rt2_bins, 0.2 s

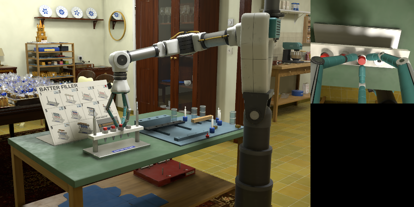R 602 -2 114, -3 4 -100, -76 -64 -1, 22, tips 0 -19 200, 14 8 200, -15 8 200. Base. Camera -200 1322 507, 42 -89 -19, -90 -43 0

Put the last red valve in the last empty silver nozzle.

0 128 128 128 128 128 128 214 128 128 128 128 128 128 128 128 128 128 128 128
